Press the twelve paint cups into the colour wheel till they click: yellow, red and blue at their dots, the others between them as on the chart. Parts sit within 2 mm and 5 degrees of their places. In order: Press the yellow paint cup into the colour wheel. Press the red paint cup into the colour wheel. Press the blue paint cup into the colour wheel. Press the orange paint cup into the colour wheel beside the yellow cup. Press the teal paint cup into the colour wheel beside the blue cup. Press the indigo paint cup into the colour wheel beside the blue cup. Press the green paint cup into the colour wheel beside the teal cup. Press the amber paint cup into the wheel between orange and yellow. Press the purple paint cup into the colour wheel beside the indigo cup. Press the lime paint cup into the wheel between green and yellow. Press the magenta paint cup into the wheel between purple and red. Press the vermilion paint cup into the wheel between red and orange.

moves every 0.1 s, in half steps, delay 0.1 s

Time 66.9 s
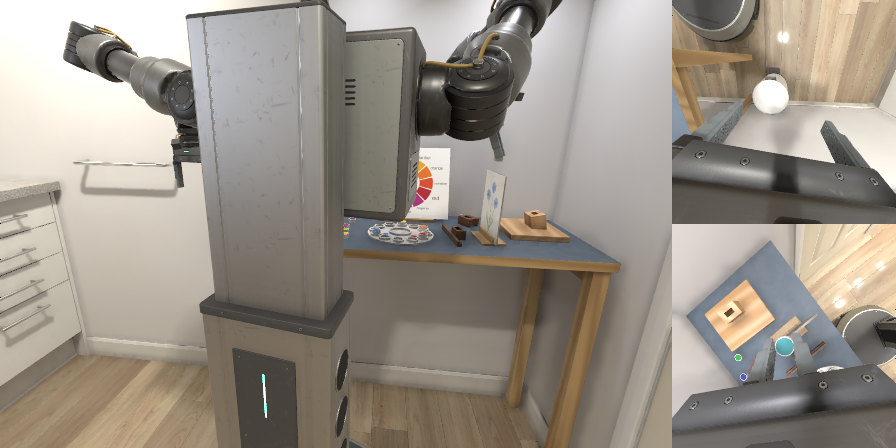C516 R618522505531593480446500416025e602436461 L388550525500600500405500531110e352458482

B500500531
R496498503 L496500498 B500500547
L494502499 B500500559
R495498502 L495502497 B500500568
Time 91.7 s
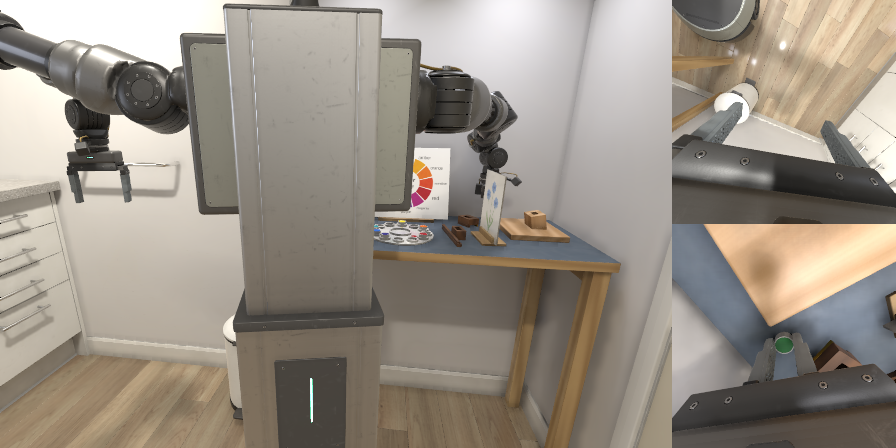C516 R635580555500600500460500408025e609492501 L347550476500600500400500491110e332458421

R463432480500482500500
R446422474500476500500
R431424473499474502500
R417432473499470502500
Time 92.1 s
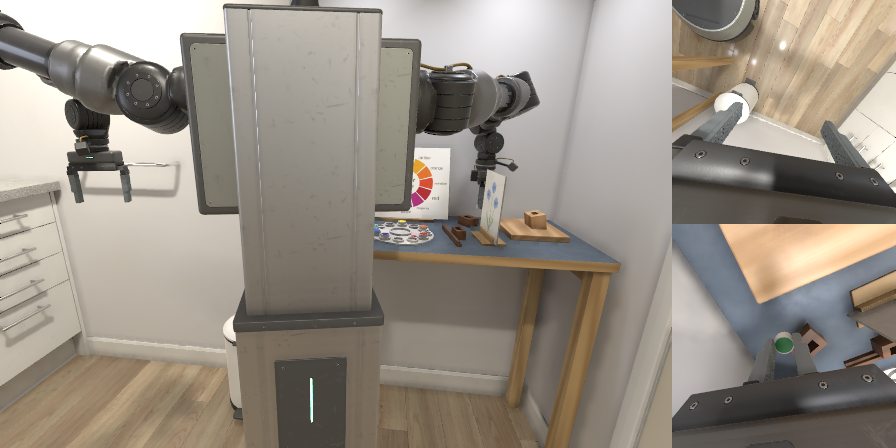C516 R625565550500600501474501403025e618479491 L347550475500600500400500491110e332458421

R408452475497468501500
R399470480497466501500
R393490482497466501500e490480506
R391506483499464502500
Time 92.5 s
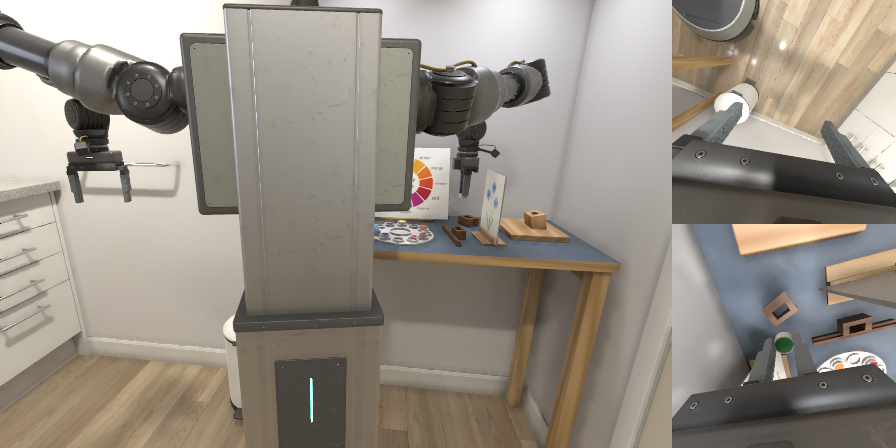C516 R605558546501600500498500400025e620474489 L347550475500600500400500491110e332458421

R390516484499462502500e475488524
R392522485499462502500e467490531
R392526485499462502500e463494535
R392528483499464502500e463500535
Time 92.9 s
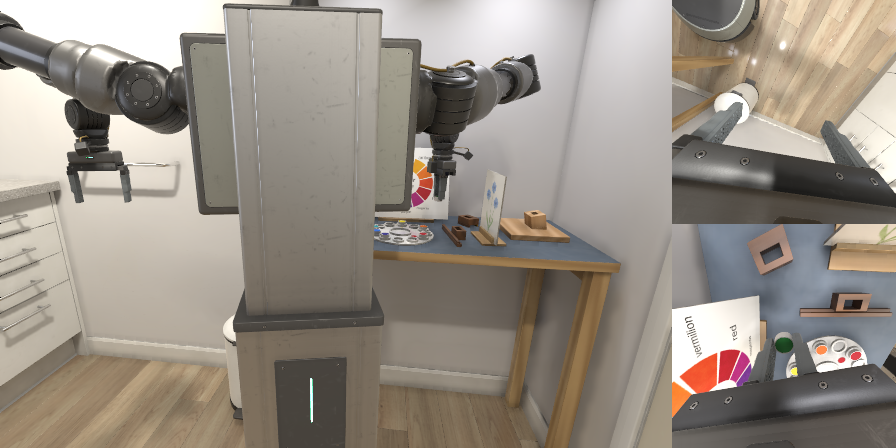C516 R583562542501600500525500403025e614472494 L347550475500600500400500491110e332458421

R393528482499464502500
R396526481500466500500
R395526478500468500500
R398524477500470500500
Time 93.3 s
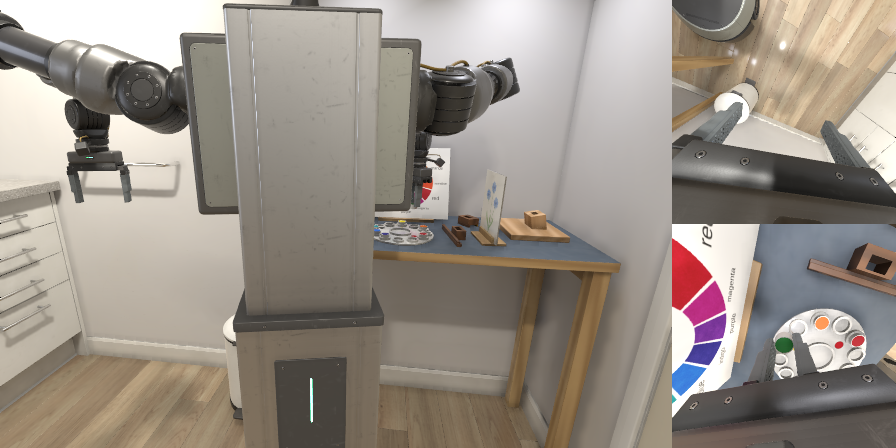C516 R561568538501600500548500412025e604473503 L347550475500600500400500491110e332458421

R402524477499472502500
R412522480499476502500
R428522483499482502500
R445520485500488500500
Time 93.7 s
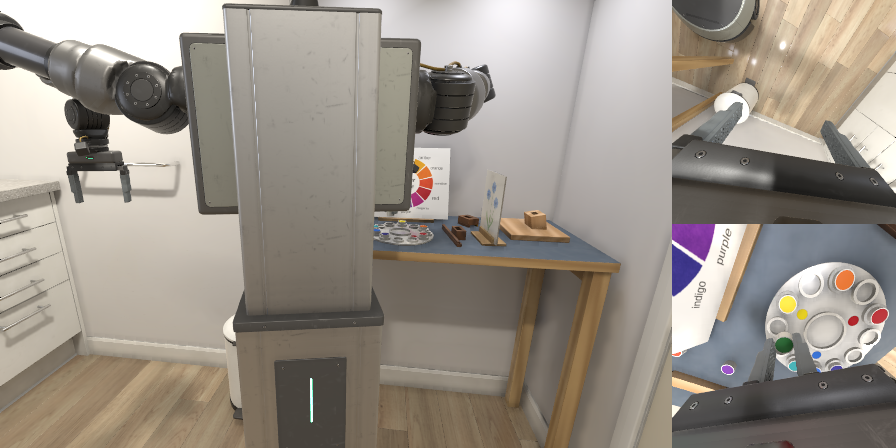C516 R543573533500600500562500422025e592476510 L347550475500600500400500491110e332458421

R463518489500492500500
R478516494
R490510497
hold
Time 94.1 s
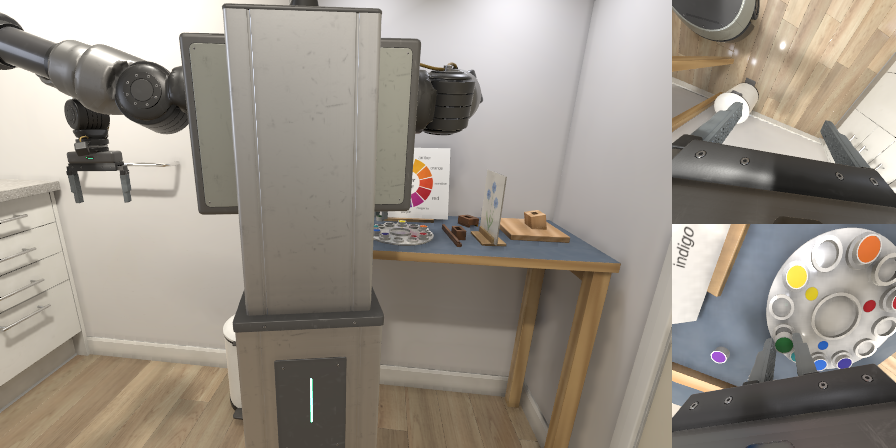C516 R537576532500600500565500424025e588479512 L347550475500600500400500491110e332458421

hold
R500500500
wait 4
R502508501
R504516502
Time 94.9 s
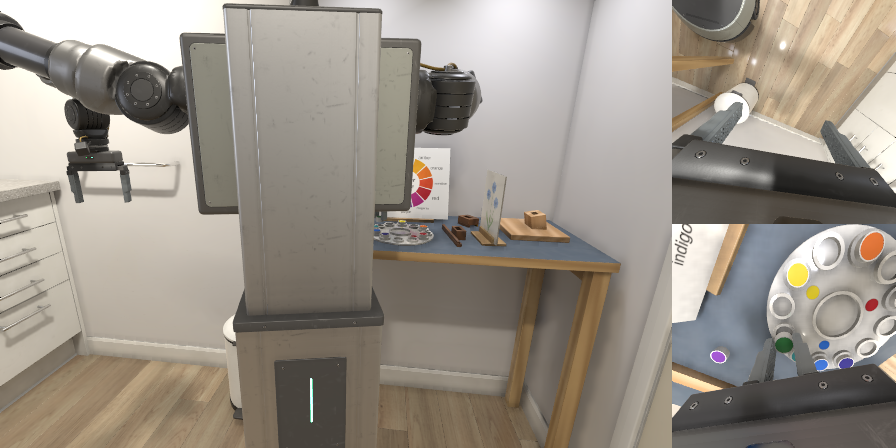C516 R537576532500600500565500424025e588479513 L347550475500600500400500491110e332458421

R503516499
R503512499
R500510500
R500512500
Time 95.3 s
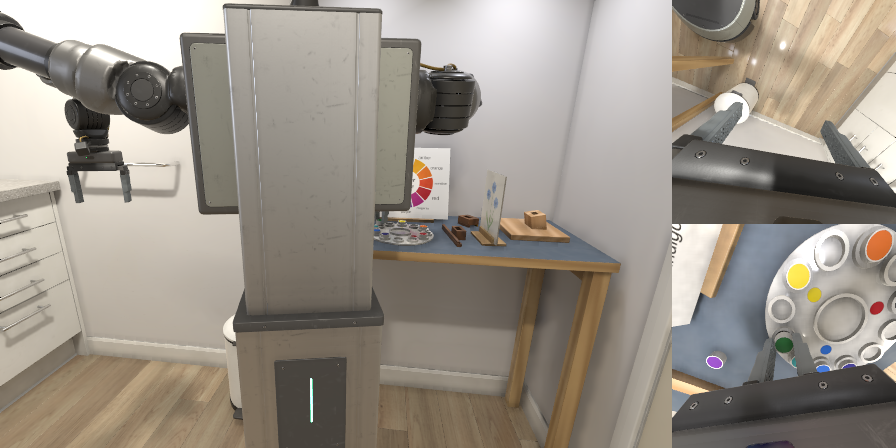C516 R538579532500600500565500424025e588481513 L347550475500600500400500491110e332458421

R500514500
R500518500
R500520500
R500522500
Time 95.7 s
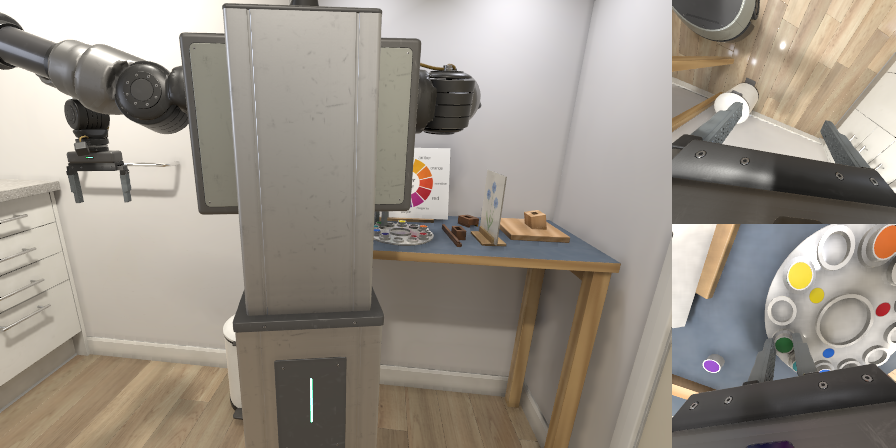C516 R537581532500600500565500424025e587483513 L347550475500600500400500491110e332458421

R500522500
R502518501
R502510501
R502502501
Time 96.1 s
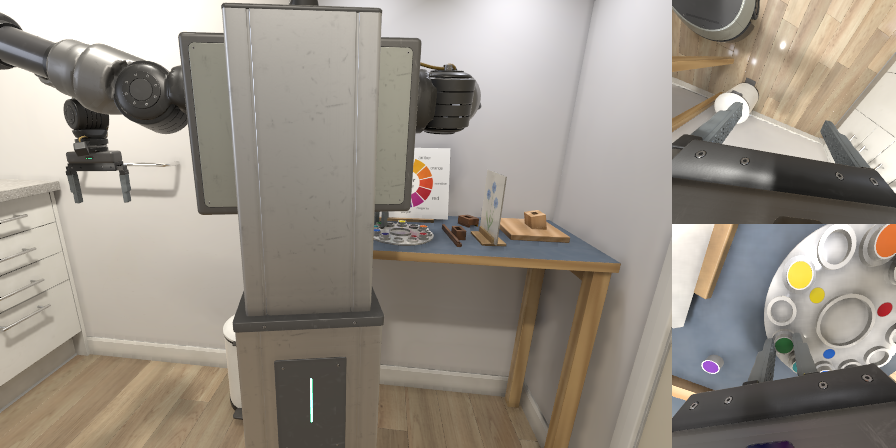C516 R537582532500600500565500424025e587483513 L347550475500600500400500491110e332458421

R502500501500498500500
hold
hold
hold
hold
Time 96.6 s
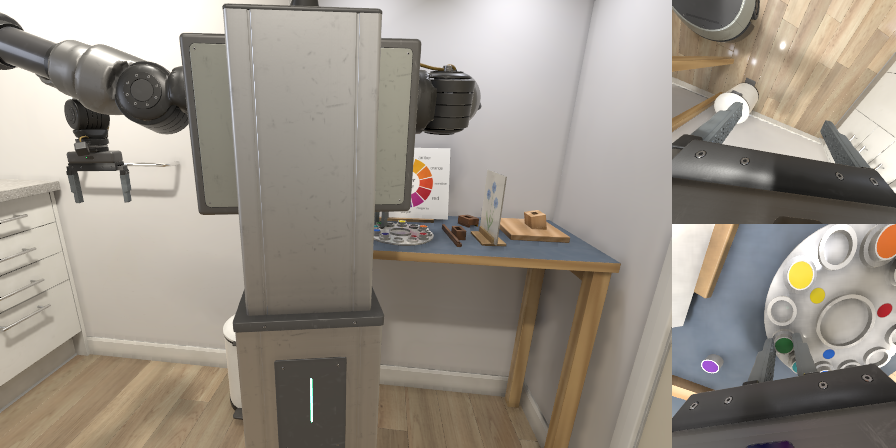C516 R537582532500600500565500424025e587483513 L347550475500600500400500491110e332458421

R502498501500500500513
hold
hold
R500500500
R498496499
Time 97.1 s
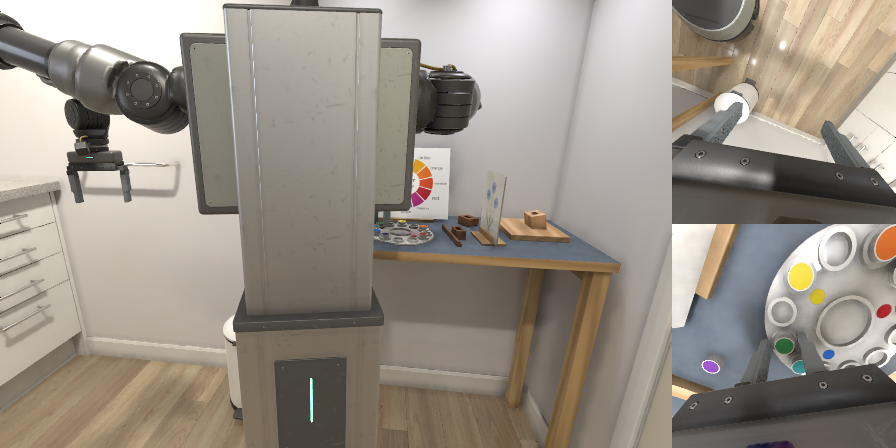C516 R538582532500600500565500424038e588483513 L347550475500600500400500491110e332458421

R498486499
R494476495
R483468485
R462464473
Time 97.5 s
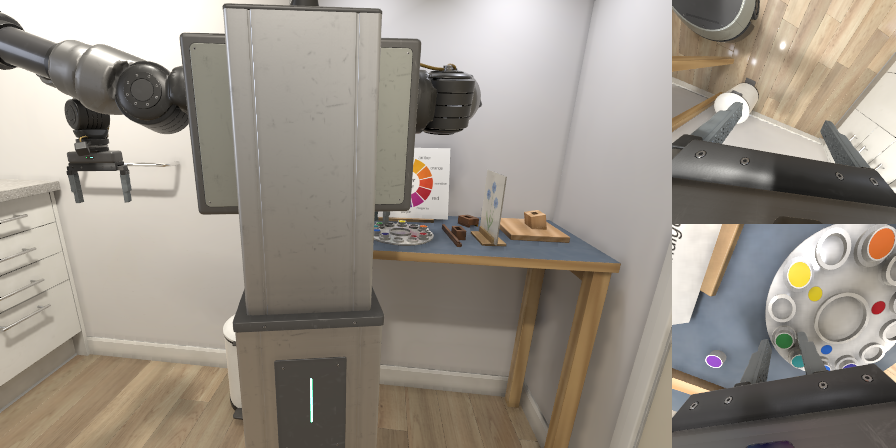C516 R536578530500600500565500424038e587481513 L347550476500600500400500491110e332458421

R441466460
R427480449e444486519
R418496445e429494523
R420508446
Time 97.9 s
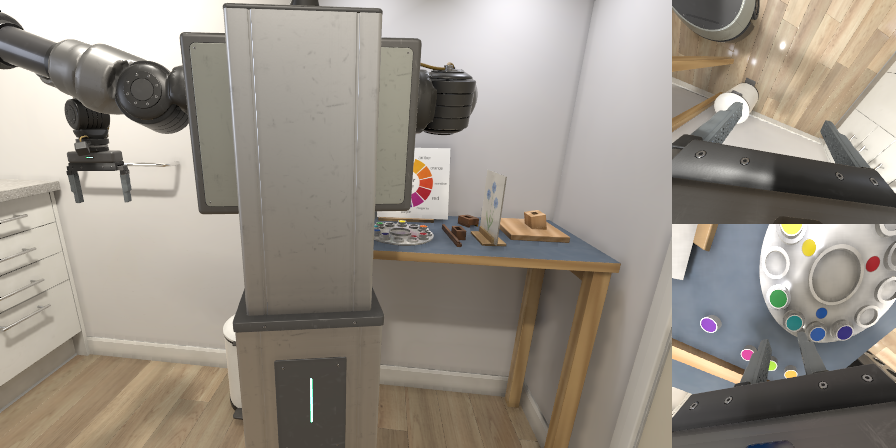C516 R522573521500600500565500424038e577477516 L347550475500600500400500491110e332458421

R427516449
R440518455
R451522463
R468526475
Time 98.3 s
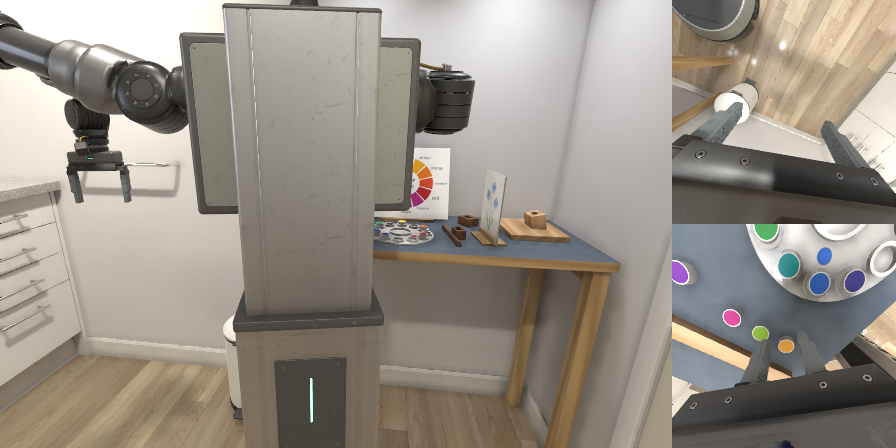C516 R509577511500600500565500424038e563481519 L347550475500600500400500491110e332458421

R484532488
R495530496
R500524500
R500514500
